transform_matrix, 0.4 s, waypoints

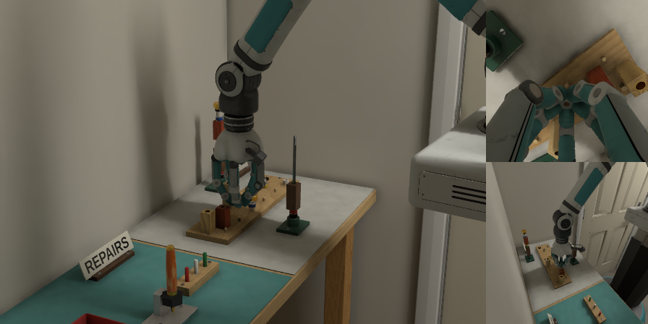R 608 -9 63, 0 0 -100, 100 6 0, 10, tips 0 -13 146, 11 -4 146, 8 10 146, -8 11 146, -13 -4 146. Camera -236 1257 683, 52 -79 -34, -84 -55 0
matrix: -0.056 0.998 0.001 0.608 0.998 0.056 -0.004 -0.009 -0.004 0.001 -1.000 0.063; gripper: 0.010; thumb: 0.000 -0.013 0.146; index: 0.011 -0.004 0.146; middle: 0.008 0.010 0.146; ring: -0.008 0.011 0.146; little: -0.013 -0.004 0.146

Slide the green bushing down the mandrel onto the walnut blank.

matrix: -0.056 0.998 -0.001 0.592 0.998 0.056 -0.004 -0.017 -0.004 -0.001 -1.000 0.155; gripper: 0.000; thumb: 0.000 -0.001 0.139; index: -0.006 0.002 0.134; middle: -0.005 -0.003 0.135; ring: 0.004 -0.005 0.133; little: 0.005 0.001 0.134
